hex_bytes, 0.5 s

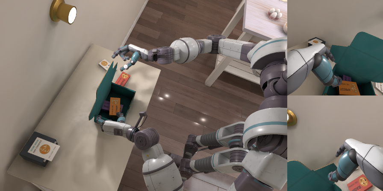R 49 919 770, -74 49 -46, -53 0 85, 48, tips 22 11 154, 21 105 155, 9 54 93. L 25 964 459, -19 64 75, 96 -2 27, 47, tips 21 -12 153, 21 -104 154, 9 -54 92. Base. Camera 1112, 17 84 52, 98 -20 0

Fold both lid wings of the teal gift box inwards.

7F77FF8018008008009908008008008008008008008008008C640E6548CD9807A89B4800800800800800800800800800800800800
